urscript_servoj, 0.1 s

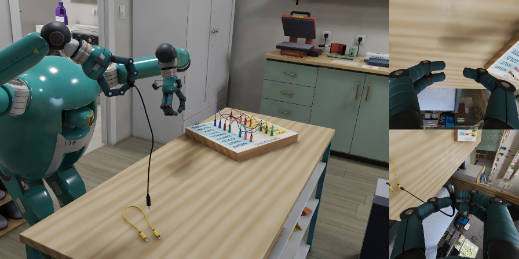R joints 108 88 -41 103 116 -66 -16, 538 -177 423, 48 66 -58, 15 59 80, 5, tips 0 -13 130, 12 10 131, -12 10 131. L joints 108 73 -52 120 94 -101 -18, 474 184 225, 25 1 -97, 0 100 1, 29, tips 0 24 130, 12 -23 130, -12 -23 130. Torso joints 395. Base. Camera 1210 -1033 705, -44 82 -35, 87 49 6
servoj([1.8788, 1.5427, -0.7113, 1.7989, 2.0284, -1.1596, -0.2879]) # right
rq_move(244) # right
set_thumb([0.000, -0.013, 0.130]) # right
set_index([0.012, 0.010, 0.131]) # right
set_middle([-0.012, 0.010, 0.131]) # right
servoj([1.8834, 1.2671, -0.9160, 2.0859, 1.6408, -1.7629, -0.3096]) # left
rq_move(196) # left
set_thumb([0.000, 0.024, 0.130]) # left
set_index([0.012, -0.023, 0.130]) # left
set_middle([-0.012, -0.023, 0.130]) # left
set_torso([0.395])
set_base([0.000, 0.000, 0.0000])

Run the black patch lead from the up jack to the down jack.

servoj([1.8724, 1.5486, -0.6853, 1.7938, 2.0357, -1.1358, -0.3250]) # right
rq_move(255) # right
set_thumb([0.000, 0.003, 0.119]) # right
set_index([0.012, -0.003, 0.123]) # right
set_middle([-0.012, -0.003, 0.123]) # right
